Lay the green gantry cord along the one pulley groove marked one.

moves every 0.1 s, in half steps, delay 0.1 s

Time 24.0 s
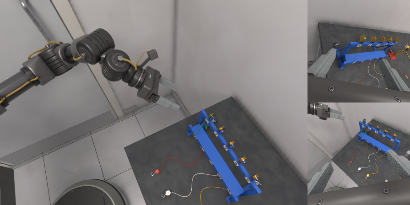C560 R502591236522563575596498474110e482573128 L510629329582553478495468405088e404618370

hold
hold
hold
hold
hold
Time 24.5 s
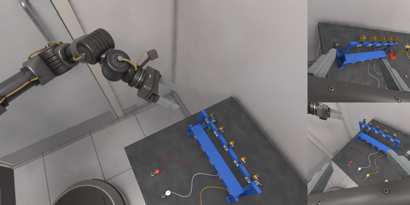C560 R502591236522563575596498474110e482573128 L510629329582553478495468405088e404618370

hold
hold
hold
hold
hold
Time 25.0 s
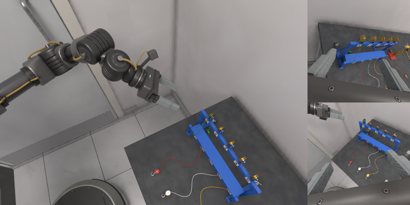C560 R502591236522563575596498474110e482573128 L510629329582553478495468405088e404618370

hold
hold
hold
hold
hold
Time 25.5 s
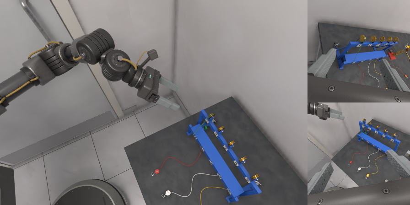C560 R502591236522563575596498474110e482573128 L510629329582553478495468405088e404618370

hold
hold
hold
hold
hold
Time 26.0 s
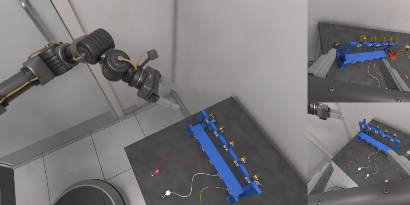C560 R502591236522563575596498474110e482573128 L510629329582553478495468405088e404618370

hold
hold
hold
hold
hold
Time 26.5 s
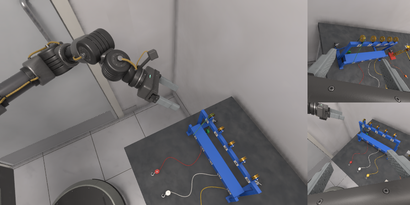C560 R502591236522563575596498474110e482573128 L510629329582553478495468405088e404618370

hold
hold
hold
hold
hold
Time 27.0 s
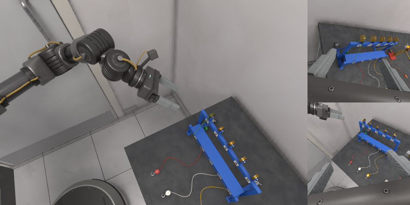C560 R502591236522562575596498474110e482573128 L510629329582553478495468405088e404618370

hold
hold
hold
hold
hold
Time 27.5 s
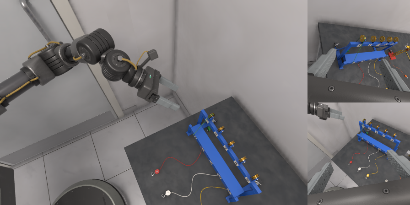C560 R502591236522563575596498474110e482573128 L510629329582553478495468405088e404618370

hold
hold
hold
hold
hold
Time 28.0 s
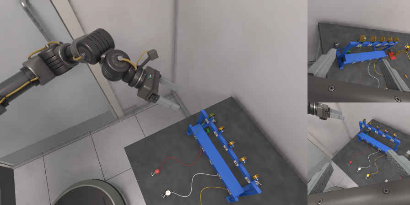C560 R502591236522563575596498474110e482573128 L510629329582553478495468405088e404618370

hold
hold
hold
hold
hold
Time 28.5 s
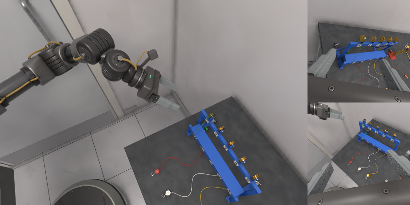C560 R502591236522563575596498474110e482573128 L510629329582553478495468405088e404618370

hold
hold
hold
hold
hold
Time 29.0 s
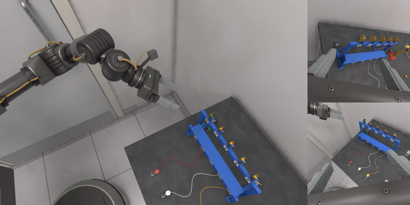C560 R502591236522562575596498474110e482573128 L510629329582553478495468405088e404618370

hold
hold
hold
hold
hold
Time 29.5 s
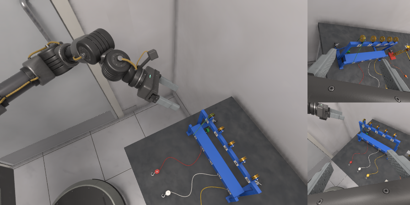C560 R502591236522563575596498474110e482573128 L510629329582553478495468405088e404618370

hold
hold
hold
hold
hold
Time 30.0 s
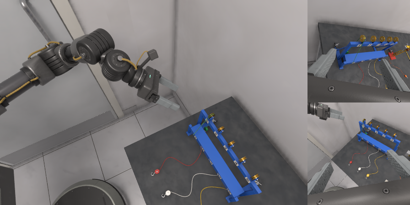C560 R502591236522563575596498474110e482573128 L510629329582553478495468405088e404618370

hold
hold
hold
hold
hold
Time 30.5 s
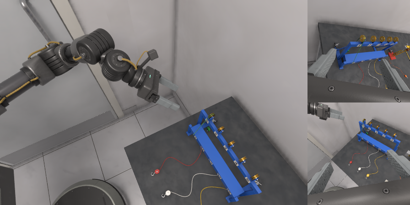C560 R502591236522563575596498474110e482573128 L510629329582553478495468405088e404618370

hold
hold
hold
hold
hold
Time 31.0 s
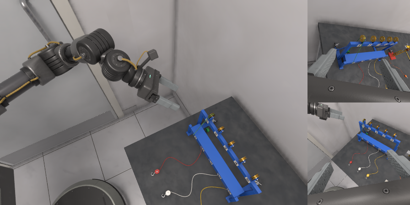C560 R502591236522563575596498474110e482573128 L510629329582553478495468405088e404618370

hold
hold
hold
hold
hold
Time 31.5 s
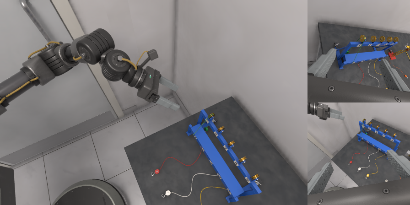C560 R502591236522563575596498474110e482573128 L510629329582553478495468405088e404618370

hold
hold
hold
hold
hold
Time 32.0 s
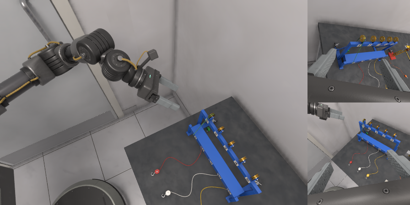C560 R502591236522563575596498474110e482573128 L510629329582553478495468405088e404618370

hold
hold
hold
hold
hold
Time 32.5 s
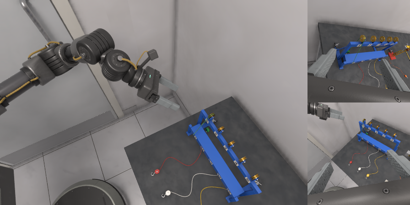C560 R502591236522563575596498474110e482573128 L510629329582553478495468405088e404618370

hold
hold
hold
hold
hold
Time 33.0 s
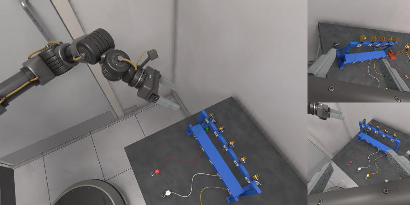C560 R502591236522563575596498474110e482573128 L510629329582553478495468405088e404618370

hold
hold
hold
hold
hold
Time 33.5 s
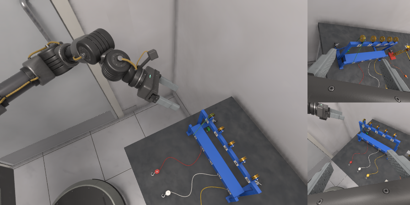C560 R502591236522563575596498474110e482573128 L510629329582553478495468405088e404618370

hold
hold
hold
hold
hold
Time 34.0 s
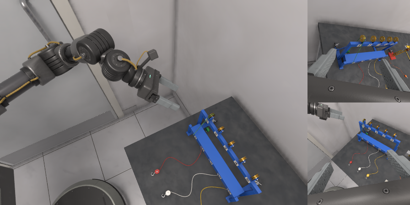C560 R502591236522563575596498474110e482573128 L510629329582553478495468405088e404618370

hold
hold
hold
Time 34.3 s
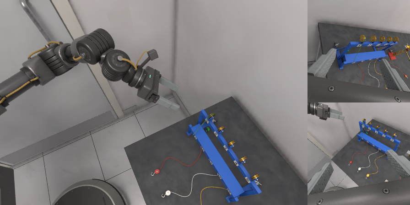C560 R502591236522563575596498474110e482573128 L510629329582553478495468405088e404618370

hold
hold
hold
hold
hold
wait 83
done
